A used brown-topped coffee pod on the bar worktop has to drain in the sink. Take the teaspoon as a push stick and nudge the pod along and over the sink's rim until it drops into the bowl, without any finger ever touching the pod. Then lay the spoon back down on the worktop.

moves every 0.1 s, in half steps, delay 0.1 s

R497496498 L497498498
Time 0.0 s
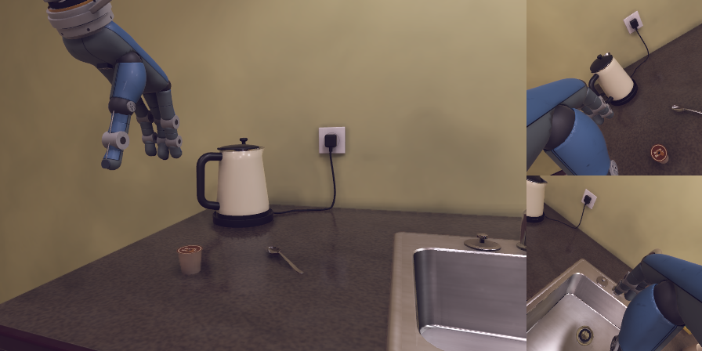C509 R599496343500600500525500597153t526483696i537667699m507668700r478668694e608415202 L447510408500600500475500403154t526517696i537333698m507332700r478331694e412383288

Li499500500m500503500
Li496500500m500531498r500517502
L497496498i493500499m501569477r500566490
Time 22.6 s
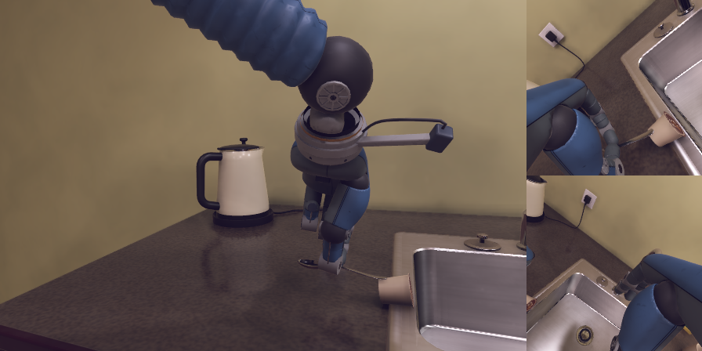C509 R599496343500600500525500597153t526483696i537667699m507668700r478668694e608415202 L527557384485599505471500404000t530437676i534417678m511430611r481434599e433438316

L468504508
L467514509
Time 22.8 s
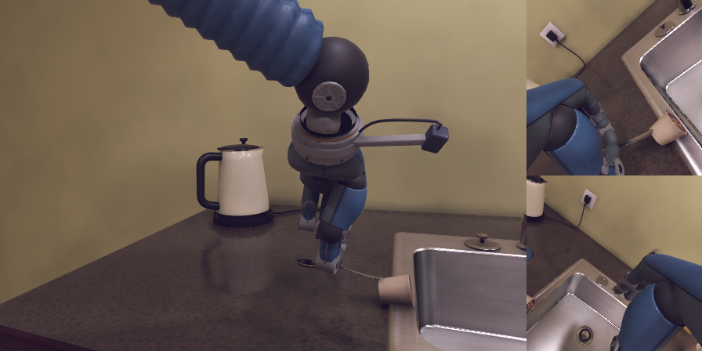C509 R599496343500600500525500597153t526483696i537667699m507668700r478668694e608415202 L525558385484599505471500404000t530437676i534417678m511430611r481434599e431436317

L479522505
L498526499
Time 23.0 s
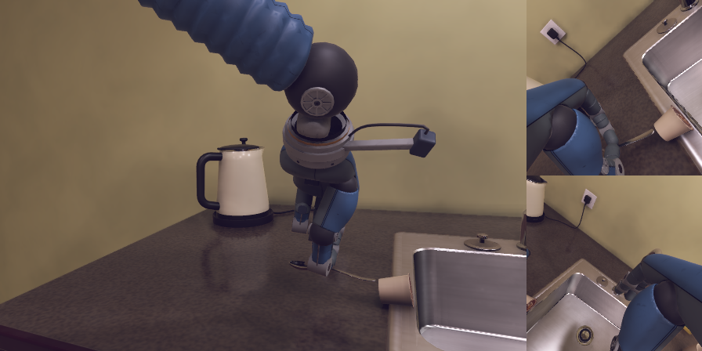C509 R599496343500600500525500597153t526483696i537667699m507668700r478668694e608415202 L522559386485599505471500404000t530437676i534417678m511430611r481434599e430437317

L517520490e524552500
L530510484e526560501
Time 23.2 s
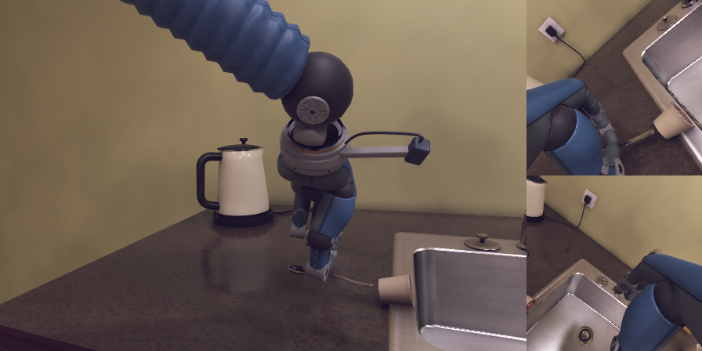C509 R599496343500600500525500597153t526483696i537667699m507668700r478668694e608415202 L523562385485599504471500404000t530437676i534417678m511430611r481434599e431439317

L537500481e522558500
L537496481e528558497
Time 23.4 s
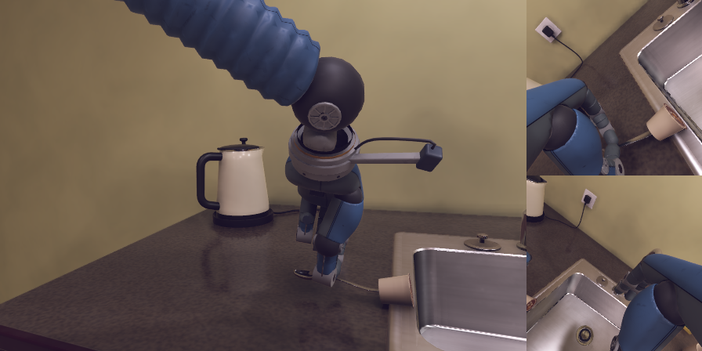C509 R599496343500600500525500597153t526483696i537667699m507668700r478668694e608415202 L527562384484599505471500404000t530437676i534417678m511430611r481434599e433442317

L536496483e530552491
L536496483e528552490
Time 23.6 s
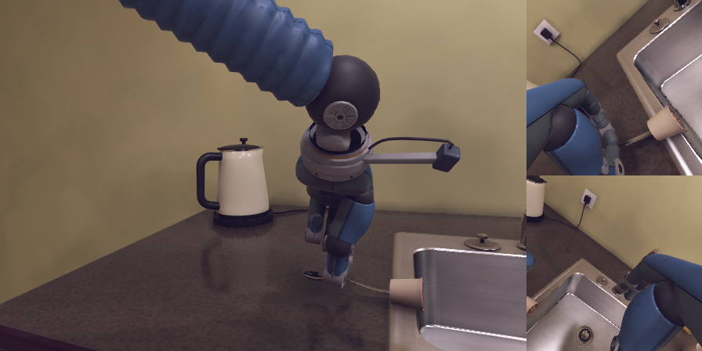C509 R599496343500600500525500597153t526483696i537667699m507668700r478668694e608415202 L530562383484599505471500404000t530437676i534417678m511430611r481434599e434445317

L533496484e527552492
L526494486e523550494
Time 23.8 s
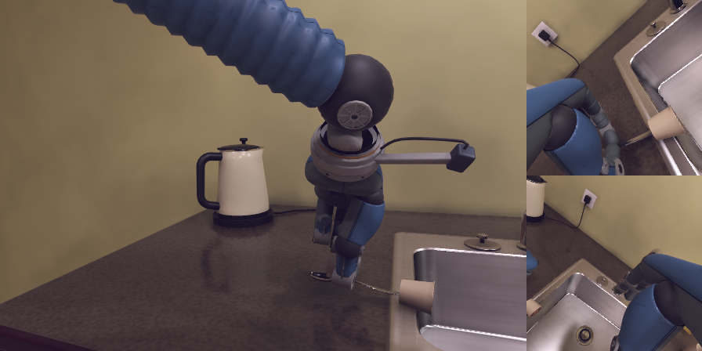C509 R599496343500600500525500597153t526483696i537667699m507668700r478668694e608415202 L533562382484599505471500404000t530437676i534417678m511430611r481434599e436447316

L514496490
L506496494
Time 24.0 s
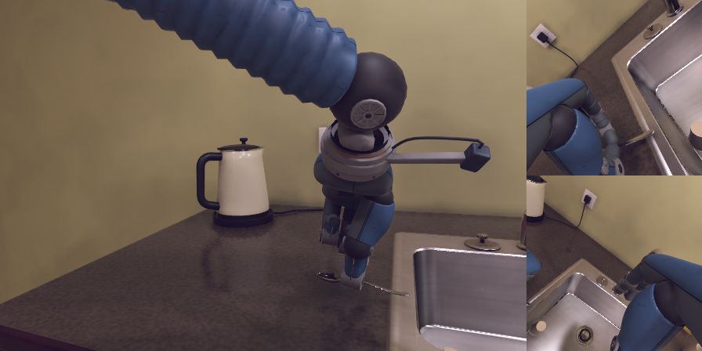C509 R599496343500600500525500597153t526483696i537667699m507668700r478668694e608415202 L535562381484599505471500404000t530437676i534417678m511430611r481434599e437449316

hold
hold
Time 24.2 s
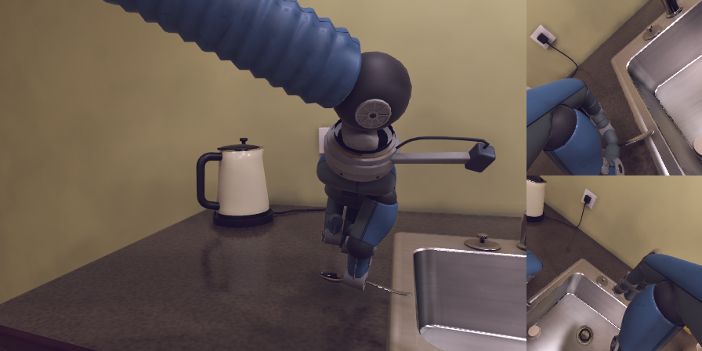C509 R599496343500600500525500597153t526483696i537667699m507668700r478668694e608415202 L536562381484599505471500404000t530437676i534417678m511430611r481434599e437450316

hold
hold
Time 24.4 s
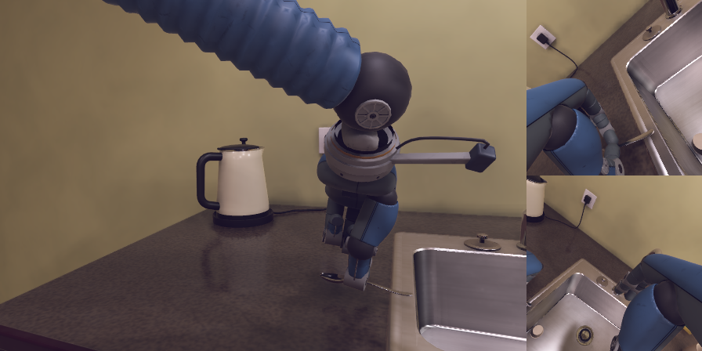C509 R599496343500600500525500597153t526483696i537667699m507668700r478668694e608415202 L536562381484599505471500404000t530437676i534417678m511430611r481434599e437450316

hold
hold
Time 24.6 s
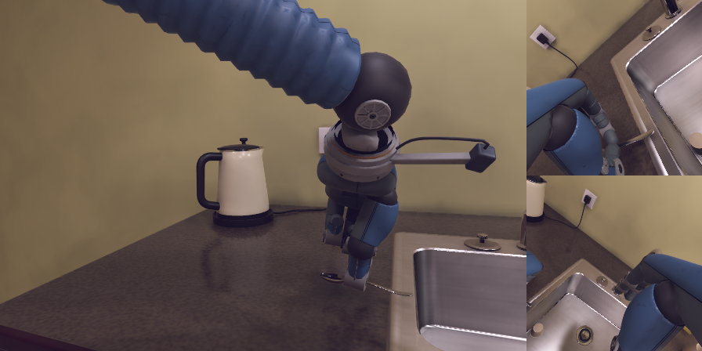C509 R599496343500600500525500597153t526483696i537667699m507668700r478668694e608415202 L536562381484599505471500404000t530437676i534417678m511430611r481434599e437450316

L489496505500504500500
L484494516500508500500
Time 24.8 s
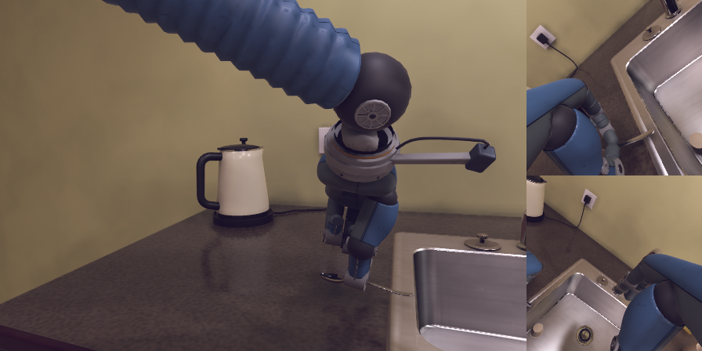C509 R599496343500600500525500597153t526483696i537667699m507668700r478668694e608415202 L536562381484599505470500404000t530437676i534417678m511430611r481434599e437450316

L471492536498518499500
L459492554499526497500
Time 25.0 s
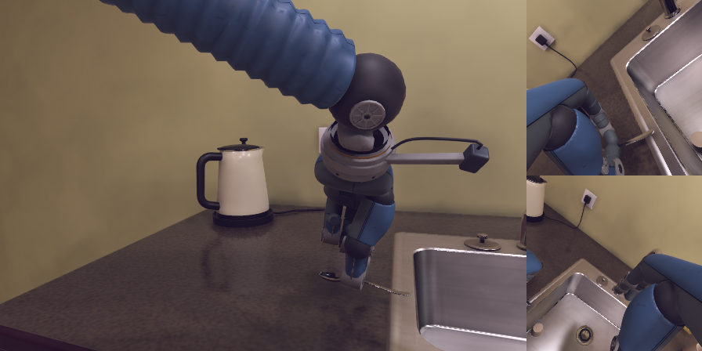C509 R599496343500600500525500597153t526483696i537667699m507668700r478668694e608415202 L534562383484599506467500406000t530437676i534417678m511430611r481434599e435449318

L445490574499536497500
L436490587499544497500e414522556
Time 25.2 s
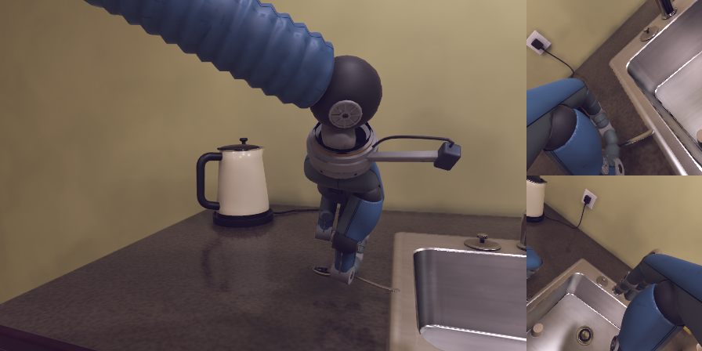C509 R599496343500600500525500597153t526483696i537667699m507668700r478668694e608415202 L531562388485599507458500409000t530437676i534417678m511430611r481434599e429448321

L432488594499548497500e410534558
L430488597498548496500e408544554
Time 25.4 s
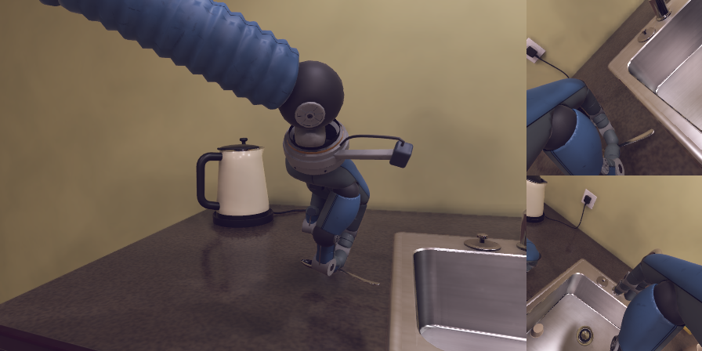C509 R599496343500600500525500597153t526483696i537667699m507668700r478668694e608415202 L526561396486599508446499416000t530437676i534417678m511430611r481434599e421449326

L431490596498546496500e414556546
L431490596501546496500e424566541
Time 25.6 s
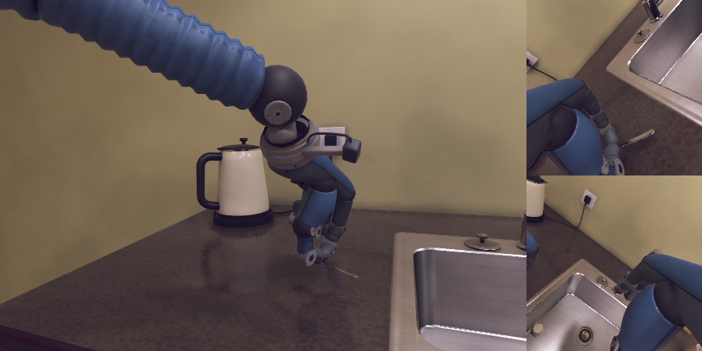C509 R599496343500600500525500597153t526483696i537667699m507668700r478668694e608415202 L520561404487599509435499424000t530437676i534417678m511430611r481434599e413451330

L435490589501544496500e434580533
L439492584501540496500e450590524
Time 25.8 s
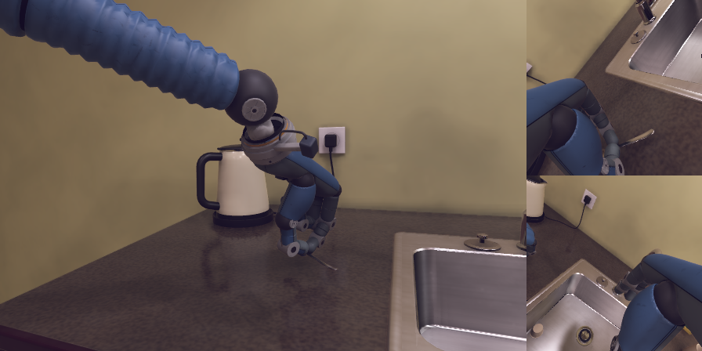C509 R599496343500600500525500597153t526483696i537667699m507668700r478668694e608415202 L515560412489599511425499433000t530437676i534417678m511430611r481434599e406455334

L447506568501534496500e473590515
Re498498518 L459526550501524496500e495586504
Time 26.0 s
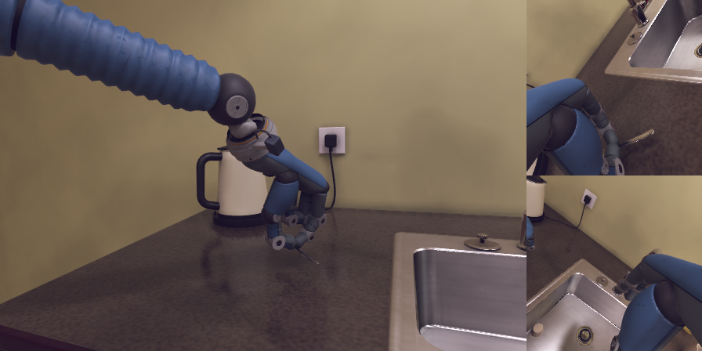C509 R599496343500600500525500597153t526483696i537667699m507668700r478668694e608415202 L512560417490599511420499440000t530437676i534417678m511430611r481434599e403458335

L474538528e513572499
L489534509e522554496
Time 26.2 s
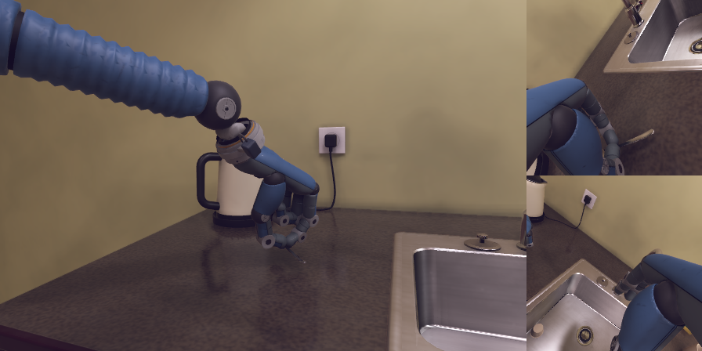C509 R599496343500600500525500597153t526483696i537667699m507668700r478668694e608416202 L509564422492599511415499447000t530437676i534417678m511430611r481434599e400467336

L494520501503500499500e524538492
L496512495
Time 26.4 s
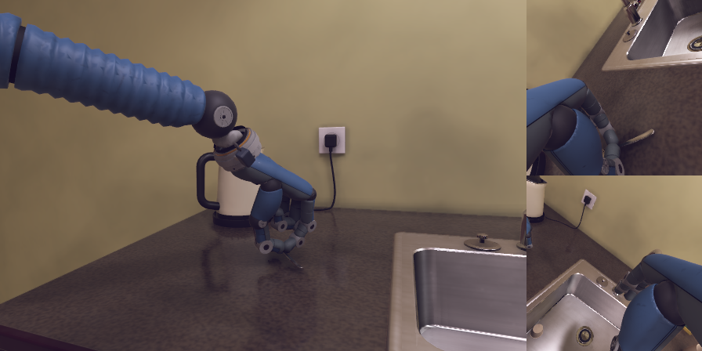C509 R599496343500600500525500597153t526483696i537667698m507668700r478668694e608415202 L508566423493599511415500447000t530437676i534417678m511430611r481434599e400469336

hold
hold
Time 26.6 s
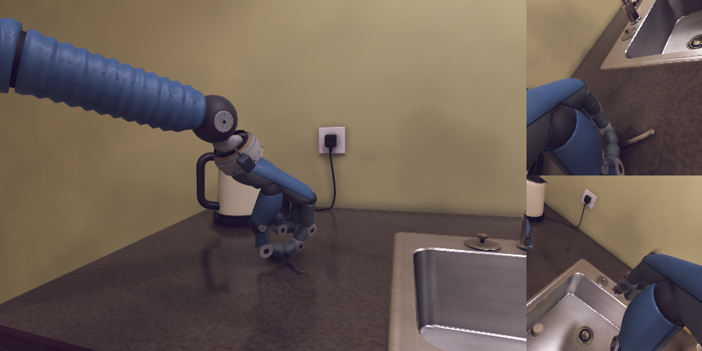C509 R599496343500600500525500597153t526483696i537667698m507668700r478668694e608415202 L508567423493599512415500447000t530437676i534417678m511430611r481434599e400469336

hold
hold
hold
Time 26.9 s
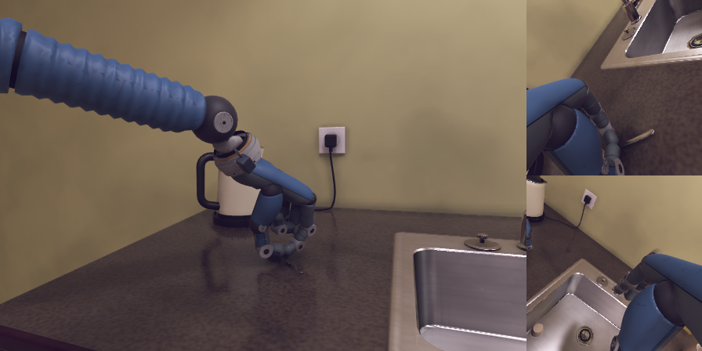C509 R599496343500600500525500597153t526483696i537667698m507668700r478668694e608415202 L508567423493599512415500447000t530437676i534417678m511430611r481434599e400469336

L497494493
L497492493
hold
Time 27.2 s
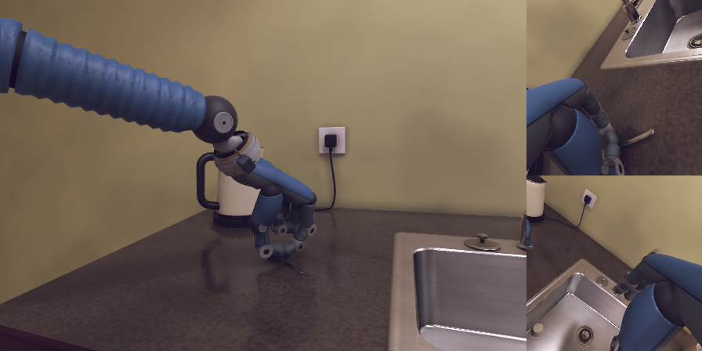C509 R599496343500600500525500597153t526483696i537667698m507668700r478668694e608415202 L509567423493599512415500447000t530437676i534417678m511430611r481434599e400469336

hold
hold
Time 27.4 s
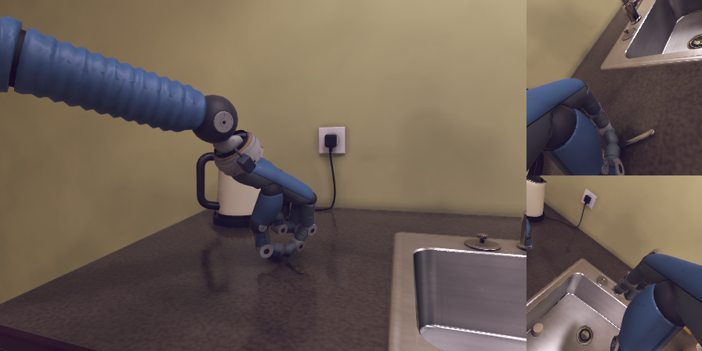C509 R599496343500600500525500597153t526483696i537667698m507668700r478668694e608415202 L508567423493599512415500447000t530437676i534417678m511430611r481434599e400469336

hold
Lt500498499i500501500
Lt500501500i500499500
Lt500502500i500498500
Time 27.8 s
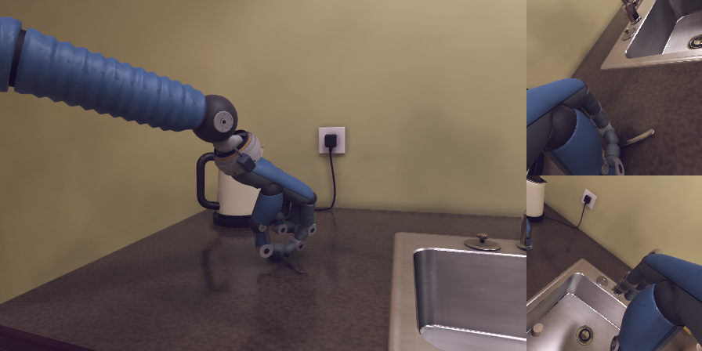C509 R599496343500600500525500597153t526483696i537667698m507668700r478668694e608415202 L509567423493599512415500447000t530437676i534417678m511430611r481434599e400469336

Lt500503500i500497500
Lt500510502i498489500m500500503r500501503
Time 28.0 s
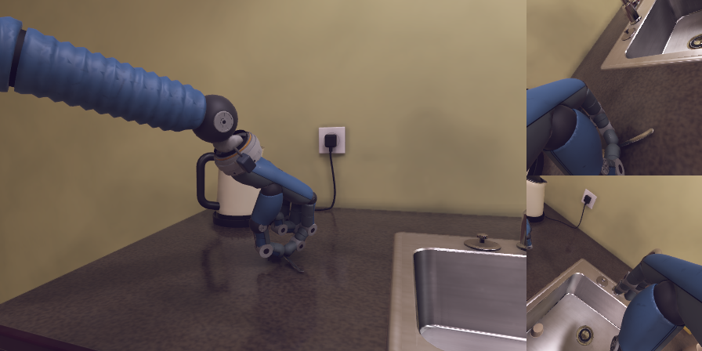C509 R599496343500600500525500597153t526483696i537667698m507668700r478668694e608415202 L509567423493599512415500447000t529439676i534415679m511430611r481434599e400469336

Lt500517500i498487499r500501505
Lt500518501i497482500m500500504r500501506
